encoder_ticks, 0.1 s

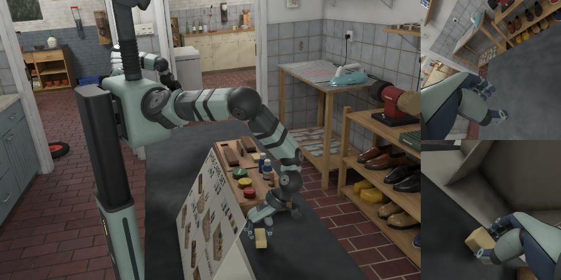R joints 131 66 -13 86 59 -44 122, 177 -533 41, 0 0 -100, -85 53 0, 29, tips 13 15 105, 18 57 106, 3 57 105, -11 56 102. L joints 148 66 33 136 65 23 -15, 423 320 204, 0 0 -100, -97 -26 0, 41, tips 13 -13 105, 17 -66 105, 3 -66 106, -10 -66 102. Torso joints 769. Base. Camera -366 -1191 728, 48 79 -39, 84 -54 -8
3535,2797,1905,3031,2718,1552,3431,29,13,15,105,18,57,106,3,57,105,-11,56,102,3727,2795,2424,3592,2783,2314,1876,41,13,-13,105,17,-66,105,3,-66,106,-10,-66,102,769,0,0,2048

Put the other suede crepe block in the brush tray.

3612,2786,1858,3055,2749,1545,3418,14,14,29,102,18,49,104,3,54,104,-10,54,101,3727,2795,2424,3592,2783,2314,1875,41,13,-12,105,17,-66,105,3,-66,106,-10,-65,102,769,0,0,2048
